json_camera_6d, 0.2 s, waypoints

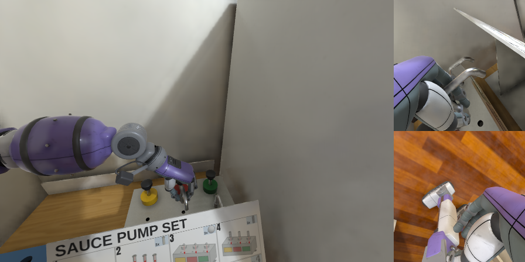R 187 879 161, -28 8 96, -23 96 -15, 30, tips 15 25 124, 21 69 125, 4 69 126, -12 70 122. L -44 194 389, 0 89 45, -99 7 -14, 7, tips 15 -35 124, 24 -55 125, 5 -58 126, -10 -43 56. Base. Camera 1330, 0 -89 -45
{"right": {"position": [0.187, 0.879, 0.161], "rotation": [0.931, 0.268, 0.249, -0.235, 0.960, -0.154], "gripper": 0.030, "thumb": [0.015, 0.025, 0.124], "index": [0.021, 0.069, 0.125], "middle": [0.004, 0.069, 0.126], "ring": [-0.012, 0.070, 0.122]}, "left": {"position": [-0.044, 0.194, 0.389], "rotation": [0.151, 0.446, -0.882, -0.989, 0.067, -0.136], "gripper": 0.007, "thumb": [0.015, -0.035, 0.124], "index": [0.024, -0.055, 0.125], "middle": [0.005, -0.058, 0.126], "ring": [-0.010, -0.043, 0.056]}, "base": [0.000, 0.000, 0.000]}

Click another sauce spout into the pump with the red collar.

{"right": {"position": [0.187, 0.880, 0.162], "rotation": [0.931, 0.268, 0.249, -0.235, 0.960, -0.154], "gripper": 0.030, "thumb": [0.015, 0.025, 0.124], "index": [0.021, 0.069, 0.125], "middle": [0.004, 0.069, 0.126], "ring": [-0.012, 0.070, 0.122]}, "left": {"position": [-0.045, 0.197, 0.390], "rotation": [0.143, 0.445, -0.884, -0.990, 0.071, -0.124], "gripper": 0.000, "thumb": [0.016, -0.060, 0.114], "index": [0.021, -0.043, 0.120], "middle": [0.005, -0.043, 0.118], "ring": [-0.010, -0.043, 0.056]}, "base": [0.000, 0.000, 0.000]}
